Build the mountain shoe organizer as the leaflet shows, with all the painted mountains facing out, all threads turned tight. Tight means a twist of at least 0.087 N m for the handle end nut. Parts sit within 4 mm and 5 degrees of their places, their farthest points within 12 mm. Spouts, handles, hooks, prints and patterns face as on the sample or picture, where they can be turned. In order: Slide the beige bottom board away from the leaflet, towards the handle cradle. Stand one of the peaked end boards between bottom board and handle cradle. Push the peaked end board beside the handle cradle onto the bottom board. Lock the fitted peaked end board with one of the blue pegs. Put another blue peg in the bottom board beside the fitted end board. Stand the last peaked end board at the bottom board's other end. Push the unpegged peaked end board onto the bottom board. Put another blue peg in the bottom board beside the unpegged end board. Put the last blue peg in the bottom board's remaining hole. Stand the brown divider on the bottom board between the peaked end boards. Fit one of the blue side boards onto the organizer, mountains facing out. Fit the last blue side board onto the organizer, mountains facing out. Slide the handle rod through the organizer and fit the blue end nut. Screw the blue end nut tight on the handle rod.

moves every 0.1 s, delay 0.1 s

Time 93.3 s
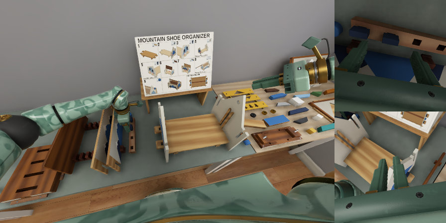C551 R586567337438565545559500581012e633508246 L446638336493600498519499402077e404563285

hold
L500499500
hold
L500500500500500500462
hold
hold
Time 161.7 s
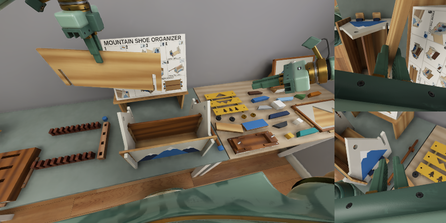C551 R586567337438565544558500581012e633509245 L448549345499600499506501600009e409516289

L543525503500494499500
L543526502500495499500
L543527502500495500500
L543527502500495500500
L543526503501495500500e532514507
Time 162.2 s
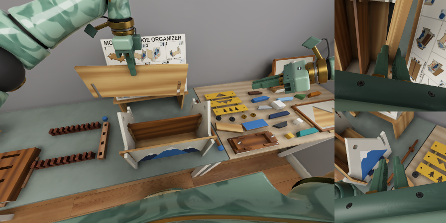C551 R586567337438565544558500581012e633509245 L473563346499600498494502600009e425526297

L541525502501495500500
L537523502500495500500
L527517502500497500500
L516510501500498499500
L507505500
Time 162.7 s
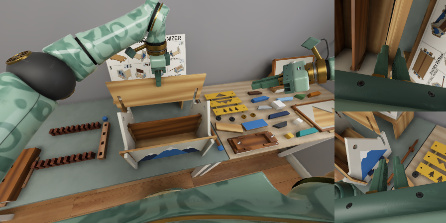C551 R586567337438565544558500581012e633509246 L493576348499600499484501599009e442533299

hold
hold
hold
L501502500501500501500
L501506500
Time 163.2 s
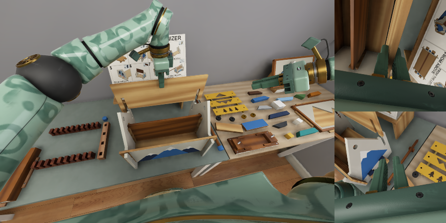C551 R586567337438565544558500581012e633509246 L495578348500600499483501599009e444534299

L501508500501500501500
L500509500
L500509500
L500510500
L500515499
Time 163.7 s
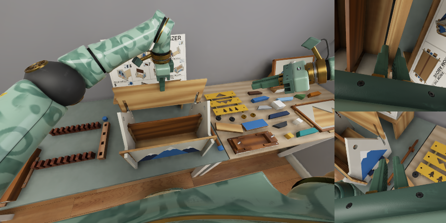C551 R586567337438565544558500581012e633509246 L496583348498600500483500599009e444537299

L500521499
L500525499e498513499
L500525500e498512498
L500520500
L500515499
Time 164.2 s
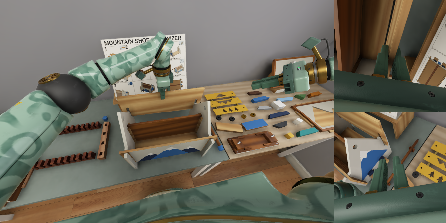C551 R586567337438565544558500581012e633509246 L496596348498600500483500599009e444544299

L499513499
L499511500
L500508499
L500505499
hold
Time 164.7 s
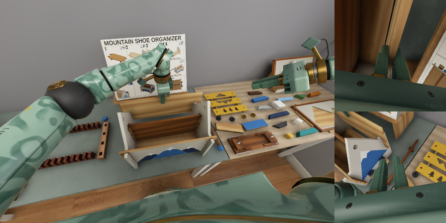C551 R586567337438565544558500581012e633509246 L496603348498600500483500599009e444548298

L500499500
hold
hold
L500501499
L500504499
L500508500
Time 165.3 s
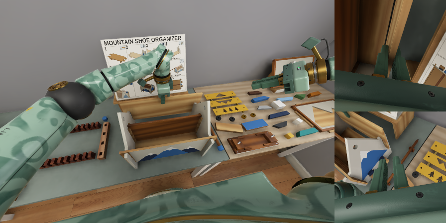C551 R586567337438565544558500581012e633509246 L496604348498600500483500599009e444549298

L500512500
L500515499
L500515500
L500515500
L500516500
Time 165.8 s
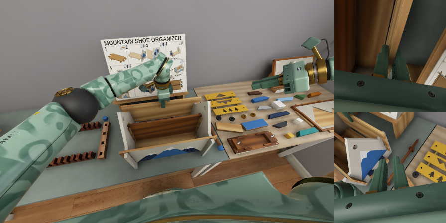C551 R586567337438565544558500581012e633509246 L496611348498600500483500599009e445553298

L500517500
L500515500e501505499
L501510500501499499500e500502500
L500506499e501501501
L500502499
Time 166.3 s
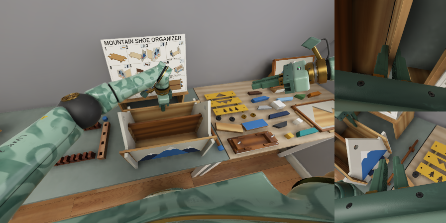C551 R586567337438564545558500581012e633509246 L496619348499600501484499599009e446556297

L500499500
L500498500
hold
hold
hold
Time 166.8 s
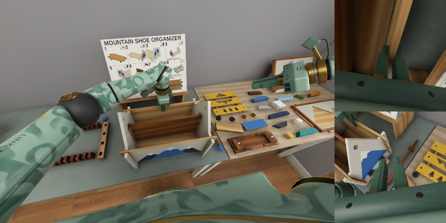C551 R586567337438565544558500581012e633509246 L496618348499600501483499599009e446556297

L500499500500500501531
hold
L500500499500499500500
hold
hold
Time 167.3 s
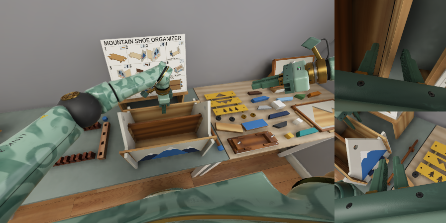C551 R586567337438564545558500581012e633509246 L496618348498600500483499599040e446556297

hold
hold
L500488500
L499476499
L497468498500501500500
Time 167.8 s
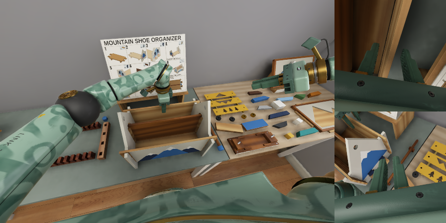C551 R586567337438565544558500581012e633509246 L496615348499600501483499598040e445555297

L494464498501503501500
L486469496503507502500
L477477493504511503500
L470482491505514504500
L466485490506516505500
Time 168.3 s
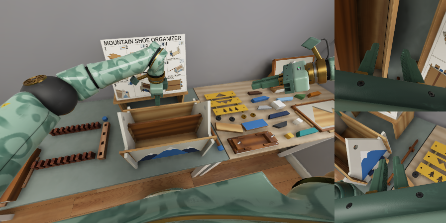C551 R586567337438564544558500581012e633509246 L488599346496600506496494600040e435545299

L465487490506516505500
L466487490506516505500
L466487490506517505500
L466487491506517505500
L466487491506516505500
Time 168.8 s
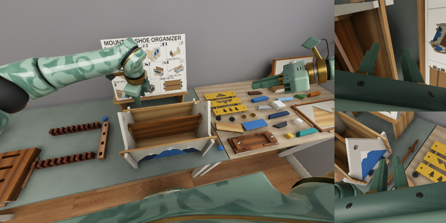C551 R586567337438564544558500581012e633509246 L469592341491597521528482594040e414538294

L467486490506516504500
L467487490506516504500
L468488490507516505500
L470489490507516505500
L472490490506516505500
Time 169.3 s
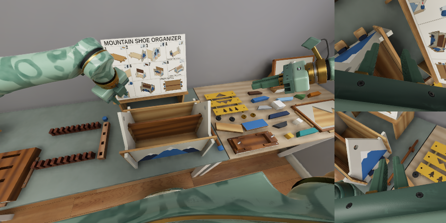C551 R586567337438564544558500581012e633509246 L451584336492593536557475578040e394533283

L473492489506516505500
L474493489507516505500
L474493488507516505500
L475494488506515505500
L476494488506515504500
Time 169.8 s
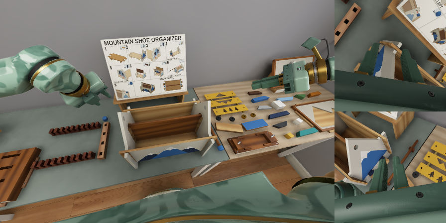C551 R586567337438564544558500581012e633509246 L437580330497587549580473553040e378532267

L476494489506516504500
L476494488507516505500
L476494488507516505500
L476494488506516504500
L476494488506516504500
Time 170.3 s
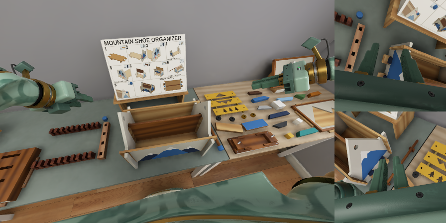C551 R586567337438564544558500581012e633509246 L423577324507580559594475522040e367534245

L476494488507516505500
L477494487507516505500
L477494487507516504500
L476494487507516504500
L474494485507516505500
